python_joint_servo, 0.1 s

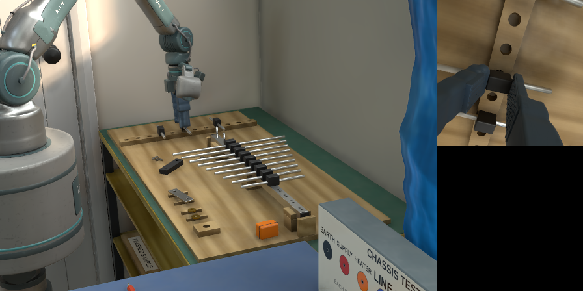R joints -35 43 100 -7 39 -147, 499 301 56, 2 -8 -100, 13 -99 8, 26. Torso joints 147. Base. Camera 177 -1748 707, 19 92 -33, 97 -22 -5
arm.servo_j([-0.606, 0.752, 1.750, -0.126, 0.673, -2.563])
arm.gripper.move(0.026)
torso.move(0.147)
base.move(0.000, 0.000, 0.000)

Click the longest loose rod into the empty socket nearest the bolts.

arm.servo_j([-0.596, 0.671, 1.752, -0.115, 0.754, -2.575])
arm.gripper.move(0.015)
